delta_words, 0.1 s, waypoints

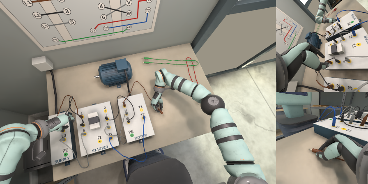R 176 771 162, 43 70 -56, -79 0 -61, 0, tips 14 31 104, 14 49 105, 6 37 54. L -259 603 61, 0 100 0, -67 0 -74, 10, tips 13 -23 104, 13 -55 106, 6 -37 62. Base. Camera 781, 6 94 33, 100 -6 0

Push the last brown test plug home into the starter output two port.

R right 1 up 12 away 1 tipaway 0 open 1t502526486i504474486m500501498 L right 0 ccw 1 open 1t500500500i500500500m500500500 B500501500
